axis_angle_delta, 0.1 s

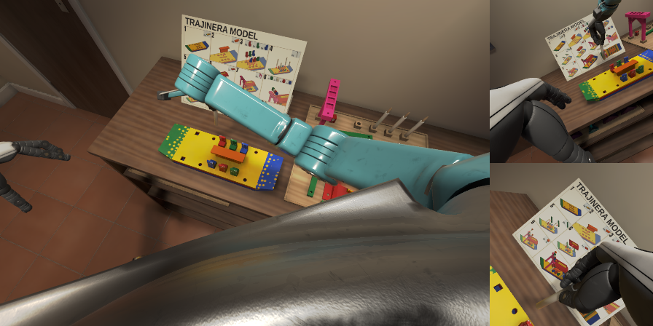R 531 -61 198, 3 -2 -100, 92 -39 4, 4, tips 13 37 124, 22 55 125, 3 57 126. L 375 327 263, -16 -25 -96, -84 54 0, 96, tips 15 12 123, 21 -106 124, 4 -106 125. Base. Head -17 63. Camera 87 -18 680, 43 -13 -89, -30 -96 0

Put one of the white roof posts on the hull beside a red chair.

right position: -0.1 2.1 -4.1; rotation: 0.61 -0.75 0.26 0.3; gripper: 0.0; thumb: 0.0 0.5 -0.1; index: 0.0 -0.2 -0.1; middle: 0.1 -0.3 -0.1
left position: 0.0 0.0 0.0; rotation: -0.73 -0.18 0.65 0.2
base: 0.0 0.0 0.0
head: 0.1 -0.2
